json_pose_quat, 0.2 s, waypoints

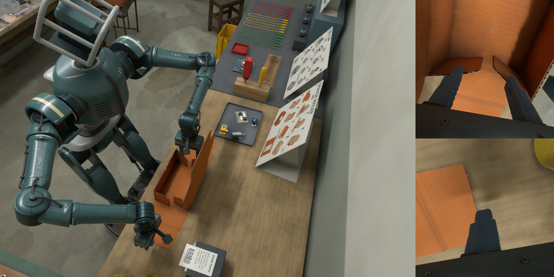R 486 -317 48, 1 -4 -100, 16 -99 4, 0. L 426 64 86, 4 1 -100, -98 -18 -4, 58. Base. Camera 804 -584 1100, -27 58 -77, 88 47 5
{"right": {"position": [0.486, -0.317, 0.048], "rotation": [0.020, 0.996, 0.081, 0.005], "gripper": 0.000}, "left": {"position": [0.426, 0.064, 0.086], "rotation": [0.014, -0.769, 0.639, -0.011], "gripper": 0.058}, "base": [0.000, 0.000, 0.000]}

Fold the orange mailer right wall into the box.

{"right": {"position": [0.488, -0.321, 0.010], "rotation": [0.021, 0.996, 0.081, 0.005]}, "left": {"position": [0.428, 0.066, 0.076], "rotation": [0.011, -0.770, 0.638, -0.011], "gripper": 0.059}}
